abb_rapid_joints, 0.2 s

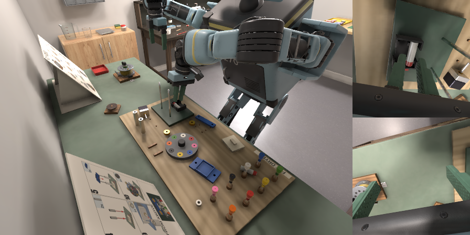R joints 151 70 -95 128 -66 103 -119, 362 -310 231, 0 0 -100, 1 100 0, 110. L joints 136 5 -107 106 91 -72 10, 429 -46 77, 20 -1 -98, 98 -1 20, 19. Torso joints 383. Base. Camera 800 510 522, -42 -65 -64, -83 56 -3
T_ROB_R: MoveAbsJ [151.0,69.8,-94.7,127.8,-65.5,103.1,-119.1], vmax, fine, tool0;
T_ROB_R: g_MoveTo 110.0;
T_ROB_L: MoveAbsJ [136.3,4.6,-107.2,105.8,91.0,-71.9,9.8], vmax, fine, tool0;
T_ROB_L: g_MoveTo 19.1;
Set_torso [382.6];
Set_base [0.0,0.0,0.0];

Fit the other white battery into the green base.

T_ROB_R: MoveAbsJ [151.0,69.6,-94.7,127.8,-65.5,103.1,-118.9], vmax, fine, tool0;
T_ROB_L: MoveAbsJ [137.4,8.6,-106.3,108.8,92.1,-72.9,5.3], vmax, fine, tool0;
T_ROB_L: g_MoveTo 59.1;
Set_base [-0.1,-0.1,0.0];
